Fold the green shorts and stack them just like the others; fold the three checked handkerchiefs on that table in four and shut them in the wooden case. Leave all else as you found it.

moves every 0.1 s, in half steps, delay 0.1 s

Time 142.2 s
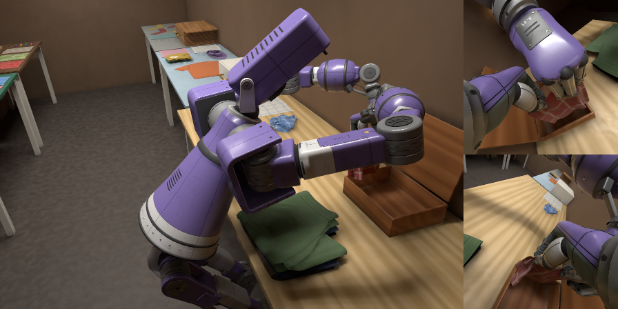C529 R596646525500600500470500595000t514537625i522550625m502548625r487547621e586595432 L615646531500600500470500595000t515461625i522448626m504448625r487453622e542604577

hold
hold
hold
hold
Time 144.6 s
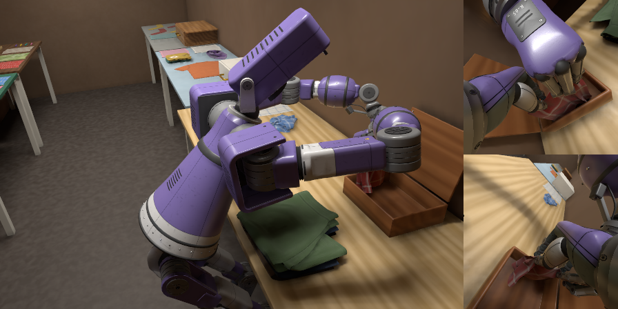C529 R604666529516599505470500595000t514537625i522550625m502548625r487547621e588604435 L624666535516599505470500595000t515461625i522448626m504448625r487453622e542615577

R512530464 L510530466
R513524458 L515524456500500498500
R514524454502500498500e497508462 L515522456
R514520454 L515522456502500498500
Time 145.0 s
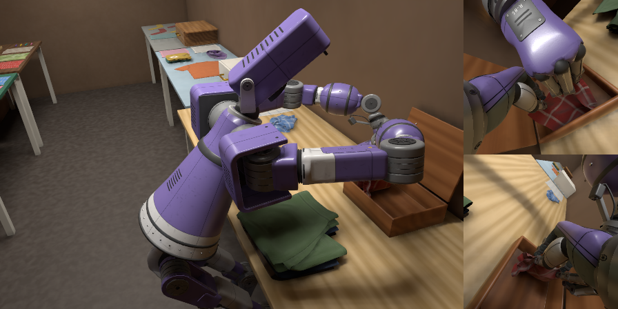C529 R607672521517598506470500595000t514537625i522550625m502548625r487547621e587607427 L627672527517598505470500595000t515461625i522448626m504448625r487453622e545617573

R513518456500500498500 L515520456502500498500
R513522456 L515524456
R515526456500500498500 L513526458500500498500
R513528460 L513528460499500496500
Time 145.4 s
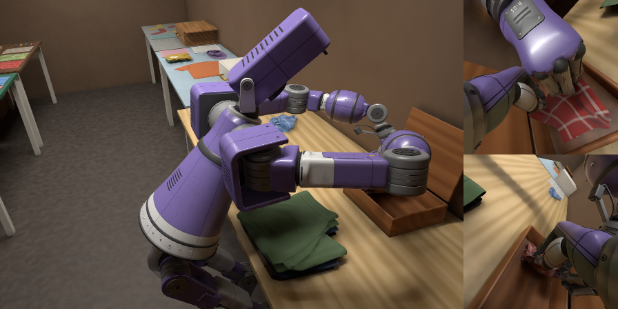C529 R610677511519598506470500595000t514537625i522550625m502548625r487547621e586610420 L630677517518598506470500595000t515461625i522448626m504448625r487453622e549620566

R511530460 L513530460e516510468
R511532462500500498500 L511530462502500498500
R511534462 L512532464
R511534462 L512536464500500498500
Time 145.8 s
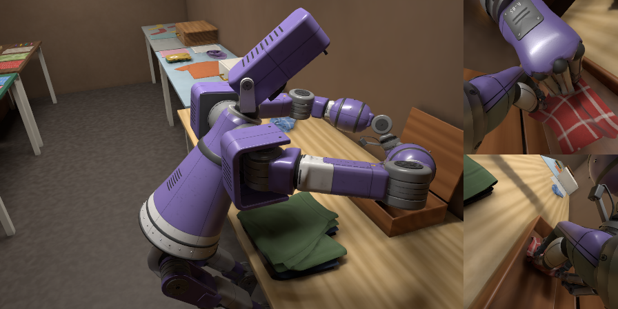C529 R613684502520598506470500595000t514537625i522550625m502548625r487547621e584615414 L632684508520598506470500595000t515461625i522448626m504448625r487453622e552623558

R512534466502500498500e494514481 L512536466
R510536466 L512536466502500498500
R510538466500502498500 L510538468
R507530475 L507530475
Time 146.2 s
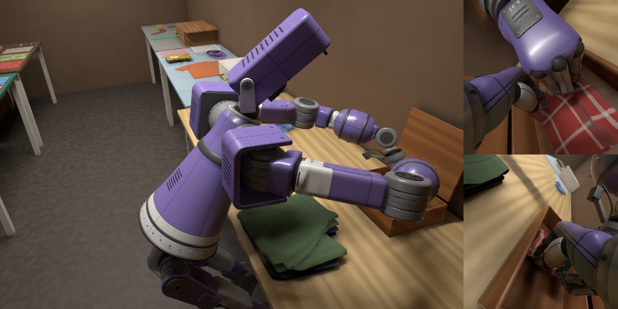C529 R615692495521598507470500596000t514537625i522550625m502548625r487547621e582619409 L635692501521598507470500595000t515461625i522448626m504448625r487453622e554628550

R504522483500500498500 L504524483500500498500
R503512492 L503512494
L502506498
hold
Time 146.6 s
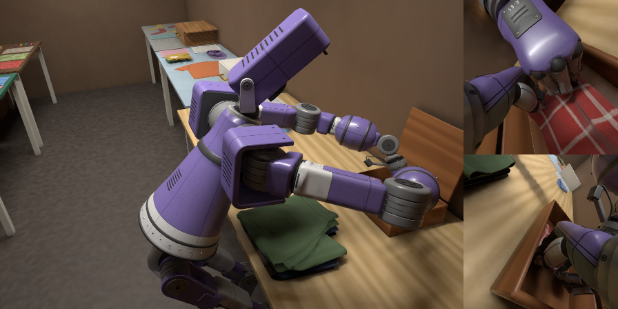C529 R616695493522597507470500596000t514537625i522550625m502548625r487547621e582621408 L635695499521597507470500595000t515461625i522448626m504448625r487453622e555630547

hold
R500500498t505534484i497480490 Lt504465483
R501500496t503524489i498488494m502498497r500505501 L502500498t503476489i498513494m500504497r500495500
R501498494t502504497i499505500m502511500r499514501 L503498496t501497497i499497499m500492499r500490500
R501496494t501489500i499515501m501517501r500517501 L503496494t500512499i500486499m500485500r500481500
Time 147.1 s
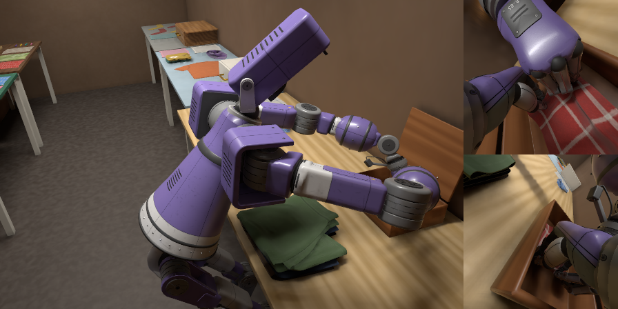C529 R616695492522597506470500596000t514538624i522551626m503550625r487550622e582621407 L635695498521597507470500595000t515461625i521447626m504447625r487450622e555630546

R501492496t501486501i499518500m501513500r501511500 L501494494t500516500i500484499m500485500r500486500
R502492498t500486501i499516499m501512500r501508499 L501492494t500516501i500486500
R502492498t500494500i500507499m501506500r500506499 L501492496t500507500i500494500m500496500r500495500
R501492496t500499500i500501500m500503500 L501492496t500501500i500499500
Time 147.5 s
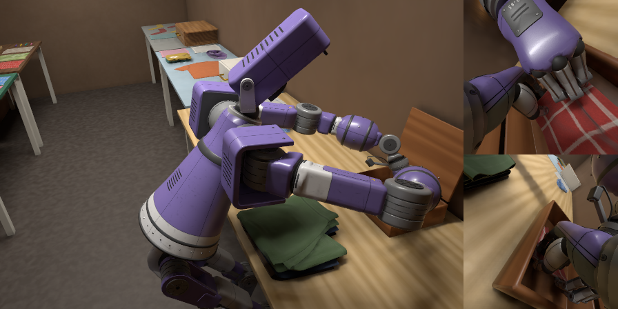C529 R616694491522597506470500596028t515525624i521569625m504567625r488565622e581620406 L636694497522597507470500595029t515475624i521431625m504431625r487434622e555630545

R501490496 L499490496i500501500
R502490498 L499492496
R502492498 L500494500
R502494498 L502492500
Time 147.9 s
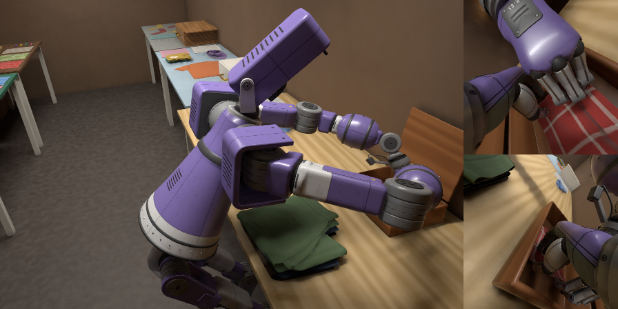C529 R616692491522597506470500596029t515525624i521568625m504569625r487569621e581619406 L636692496522597507470500595029t515475624i521432625m504431625r487431622e555629545

R500482500 L500480500
R498468500 L498466498
R496448499e497470490 L496448499e503462520
R492438497e496464488 L492438499
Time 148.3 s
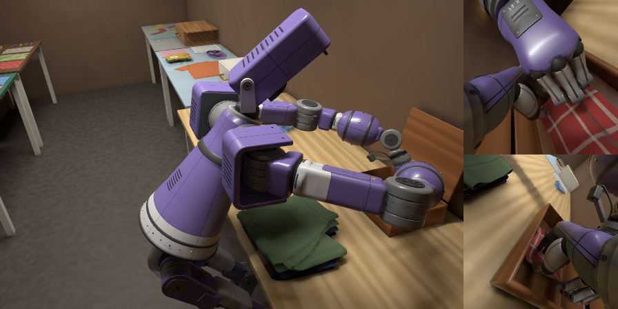C529 R616686490522597506470500596028t515525624i521568625m504569625r487569621e581615404 L636686496522597507470500595029t515475624i521432625m504431625r487431622e556624548

R489438495500506502500e492466481 L490440499498496502500
R489450493502512504500e489470479 L488452502496490502500
R488462485503520506500e487476475 L485464508496484502500
R487472477503526508500e482480468 L482474518495480505500
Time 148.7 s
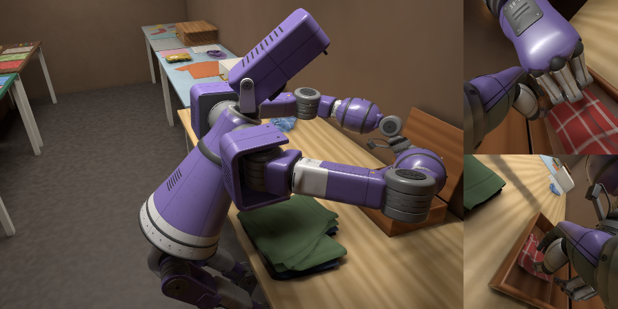C529 R614674489521598506477499597028t515525624i521568625m504569625r487569621e578608399 L633674496520598506465501594029t515475624i521432625m504431625r487431622e554615555

R486478468503528508500 L479478527495478505500
R485476460503526508500 L476478535495478505500
R482478452503526508500 L469482542495478505500
R480480450503528506500 L467484544495478505500
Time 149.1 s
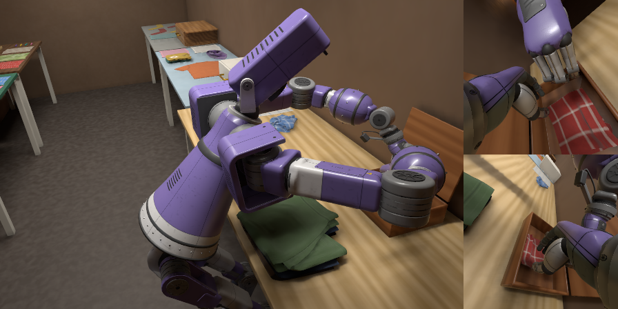C529 R611668481516599505498496600028t515525624i521568625m504569625r487569621e571606389 L628669503516599505450503586029t515475624i521432625m504431625r487431622e550610566

R483486458503522506500 L473488538494482503500
R488490469502516504500 L481492529496488502500
R494496485500508502500 L492496515498494502500
hold
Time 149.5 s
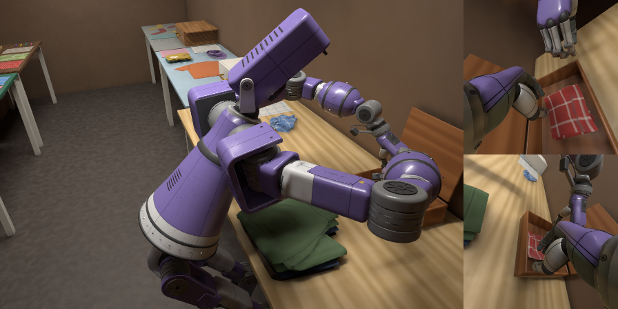C529 R607665473514599505513494599028t515525624i521568625m504569625r487569621e565606382 L623667510514599504440505580029t515475624i521432625m504431625r487431622e545607573

hold
hold
hold
B500501500
B500503500
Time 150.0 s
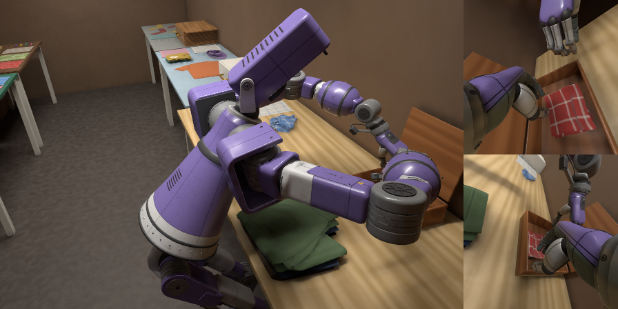C529 R607666473514599504513494599028t515525624i521568625m504569625r487569621e565606383 L623667511513599504440505580029t515475624i521432625m504431625r487431622e545607573

R500500500 B499505500
B499507500
L498500500 B499509500
B499510500
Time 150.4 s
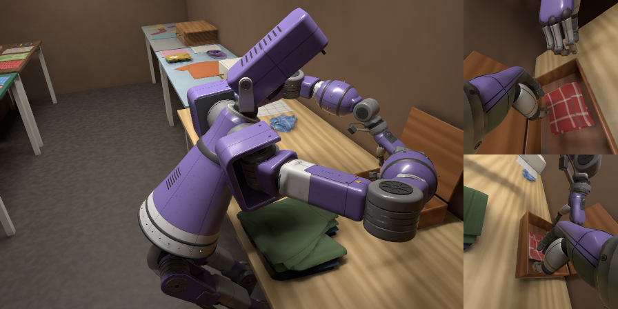C529 R605666476514599504513494599028t515525624i521568625m504569625r487569621e564606385 L621667513513599504440505580029t515475624i521432625m504431625r487431622e544607576

B498512500
B498513500
B498515500
B498517500
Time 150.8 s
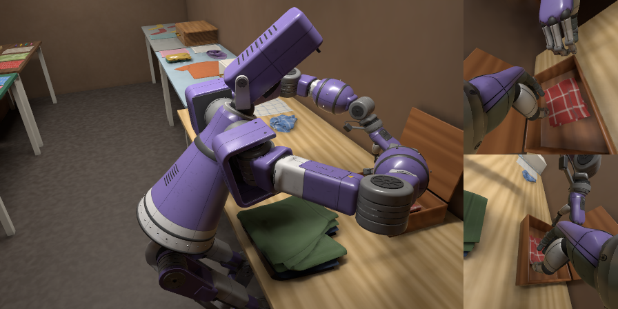C529 R603666481514599504513494599028t515525624i521568625m504569625r487569621e562606390 L619667518513599504440505580029t515475624i521432625m504431625r487431622e542607581

B497518500
B497519500
B497521500
B497523500
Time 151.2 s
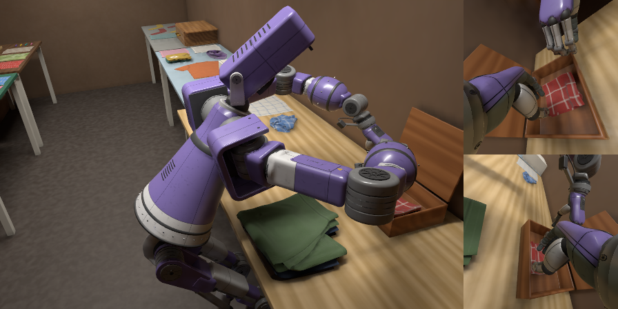C529 R599666488514599504513494599028t515525624i521568625m504569625r487569621e558606398 L615667526513599504440505580029t515475624i521432625m504431625r487431622e538607589

B497524500
B497526500
B496527500
B496528500
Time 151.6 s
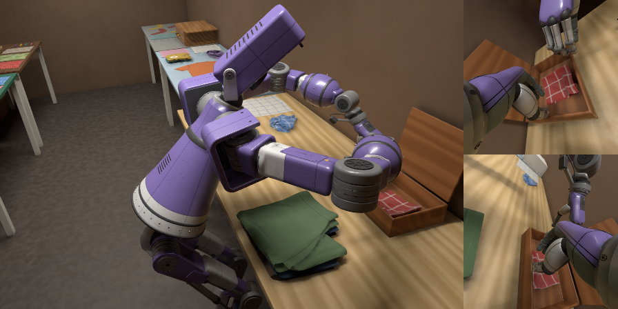C529 R595666499514599504513494599028t515525624i521568625m504569625r487569621e553606408 L610667537513599504440505580029t515475624i521432625m504431625r487431622e533607599

B496529500
B496530500
B496531500
B495533500
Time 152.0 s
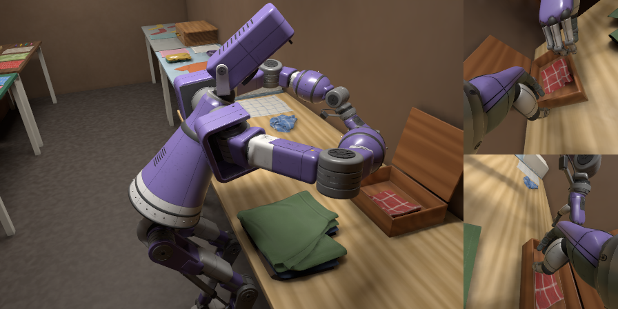C529 R589666511514599504513494599028t515525624i521568625m504569625r487569621e547606421 L605667549513599504440505580029t515475624i521432625m504431625r487431622e527607611

B495533500
B495534500
B495536500
B495536500
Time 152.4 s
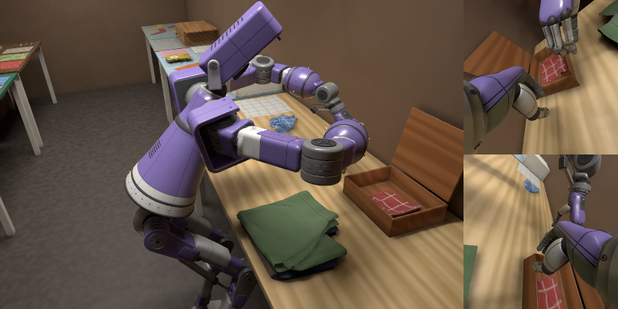C529 R582666525514599504513494599028t515525624i521568625m504569625r487569621e541606434 L598667562513599504440505580029t515475624i521432625m504431625r487431622e521607625

B495537500
B495537500
B495538500
B495539500
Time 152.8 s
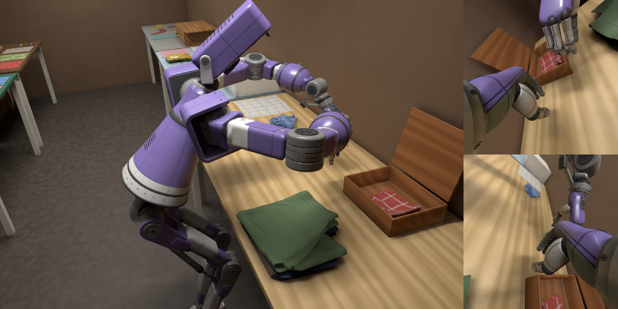C529 R575666540514599504513494599028t515525624i521568625m504569625r487569621e534606450 L591667577513599504440505580029t515475624i521432625m504431625r487431622e513607640

B495539500
B495540500
B495539500
B494540499
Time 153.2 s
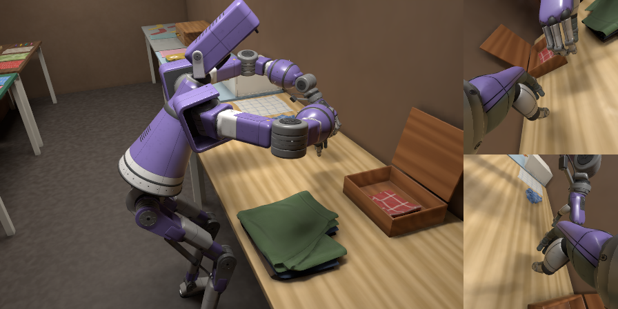C529 R568666556514599504513494599028t515525624i521568625m504569625r487569621e526606465 L583667594513599504440505580029t515475624i521432625m504431625r487431622e506607656

B494541499
B494541500
B494540501
B495540500
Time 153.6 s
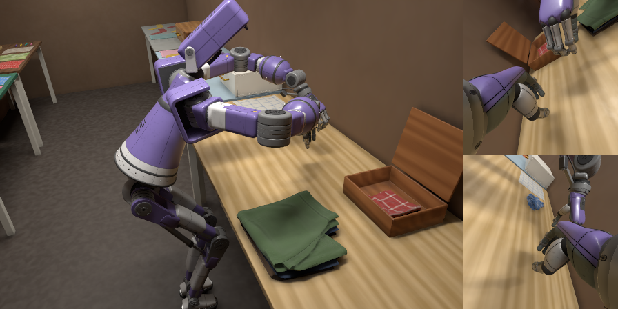C529 R559666572514599504513494599028t515525624i521568625m504569625r487569621e518606482 L575667610513599504440505580029t515475624i521432625m504431625r487431622e498607672

B495540500
B495540500
B494540500
B494540500
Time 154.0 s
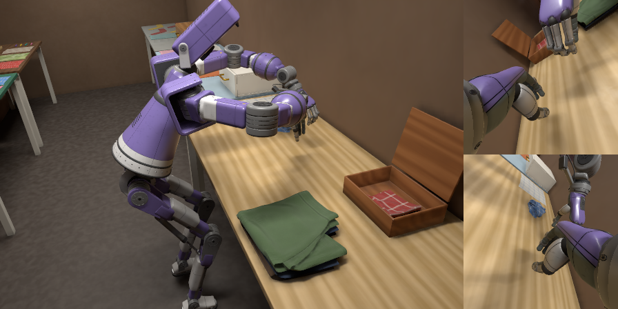C529 R552666588514599504513494599028t515525624i521568625m504569625r487569621e511606498 L568667626513599504440505580029t515475624i521432625m504431625r487431622e491607688

B495540500
B495538500
B495538500
B495538500
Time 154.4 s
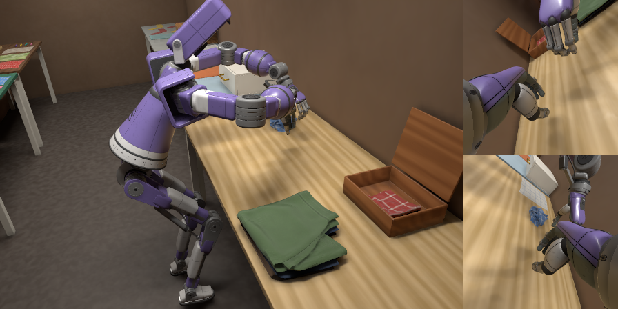C529 R545666604514599504513494599028t515525624i521568625m504569625r487569621e503606514 L561667642513599504440505580029t515475624i521432625m504431625r487431622e483607704

B495537500
B495536500
B495535500
B495534500
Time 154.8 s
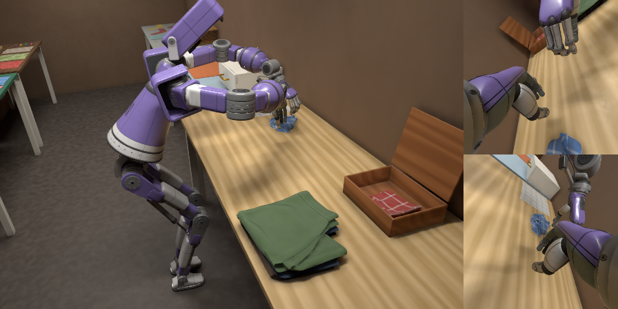C529 R538666619514599504513494599028t515525624i521568625m504569625r487569621e496606528 L554667657513599504440505580029t515475624i521432625m504431625r487431622e476607719

B495534500
B495533500
B496532500
B496530500
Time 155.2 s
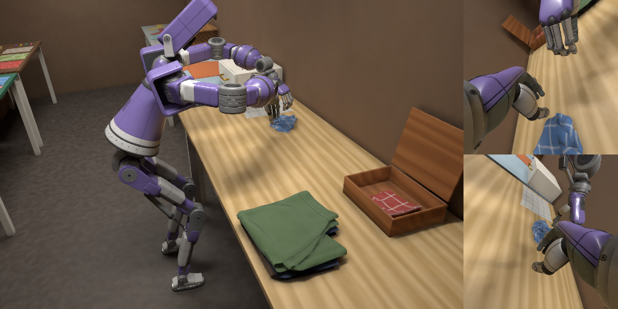C529 R531666632514599504513494599028t515525624i521568625m504569625r487569621e490606542 L547667670513599504440505580029t515475624i521432625m504431625r487431622e470607732

B496529499
B496528499
B496527500
B497525501
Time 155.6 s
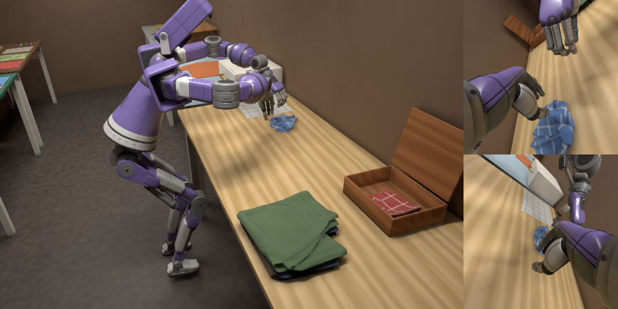C529 R526666644514599504513494599028t515525624i521568625m504569625r487569621e484606553 L542667681513599504440505580029t515475624i521432625m504431625r487431622e465607744

B497525500
B497523500
B497521500
B497520500
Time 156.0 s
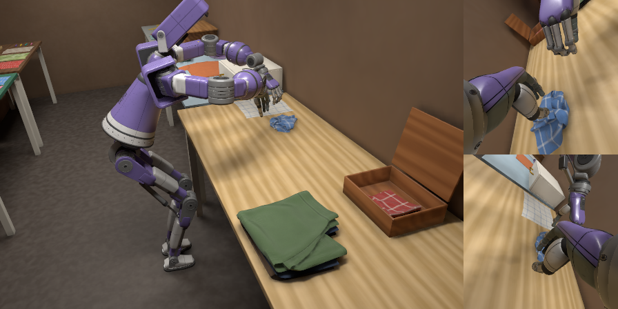C529 R521666653514599504513494599028t515525624i521568625m504569625r487569621e480606562 L537667691513599504440505580029t515475624i521432625m504431625r487431622e460607753

B497519500
B498517500
B498515500
B498513500
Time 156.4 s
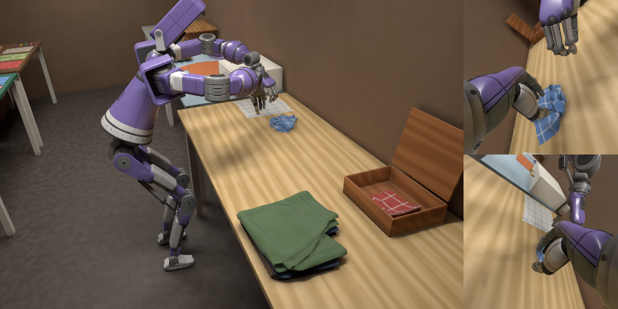C529 R518666660514599504513494599028t515525624i521568625m504569625r487569621e477606569 L534667698513599504440505580029t515475624i521432625m504431625r487431622e457607760

B498512500
B499511500
B499509500
B499507500
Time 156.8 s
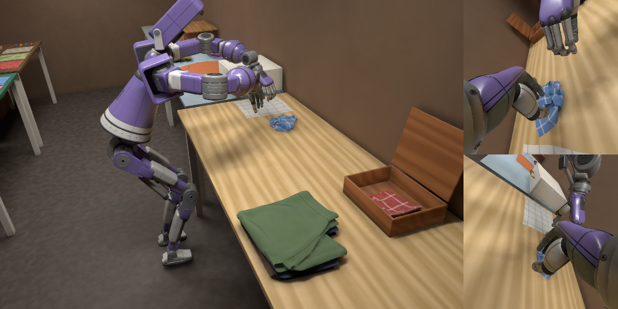C529 R516666664514599504513494599028t515525624i521568625m504569625r487569621e475606574 L532667702513599504440505580029t515475624i521432625m504431625r487431622e455607764

B499506500
B499504500
hold
hold
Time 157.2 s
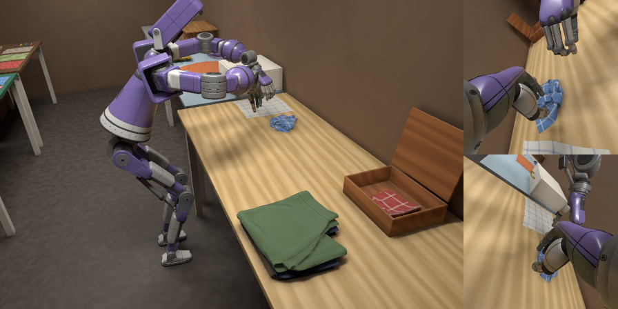C529 R515666666514599504513494599028t515525624i521568625m504569625r487569621e474606575 L531667704513599504440505580029t515475624i521432625m504431625r487431622e454607766

B500501500
B500502500
B500503500
B500504500
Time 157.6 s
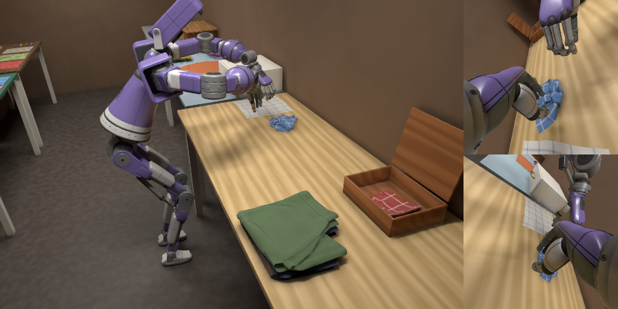C529 R515666666514599504513494599028t515525624i521568625m504569625r487569621e474606576 L531667704513599504440505580029t515475624i521432625m504431625r487431622e454607767

B499504500
B499505500
B499506500
B499507500
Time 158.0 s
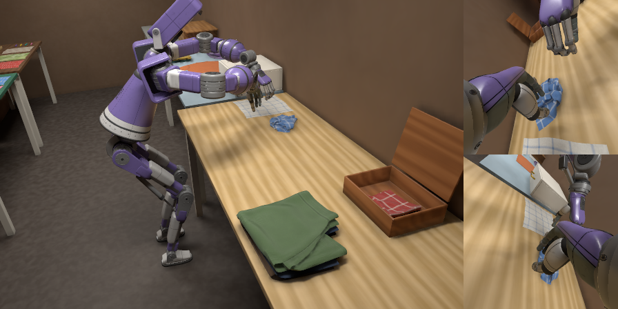C529 R514666668514599504513494599028t515525624i521568625m504569625r487569621e473606578 L530667706513599504440505580029t515475624i521432625m504431625r487431622e453607769

B499507500
B499508500
B499509500
B499509500
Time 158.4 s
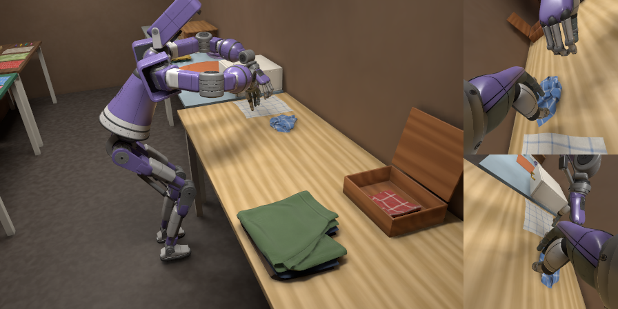C529 R513666672514599504513494599028t515525624i521568625m504569625r487569621e471606581 L529667709513599504440505580029t515475624i521432625m504431625r487431622e451607772

B499510500
B499510500
B498510500
B498510500
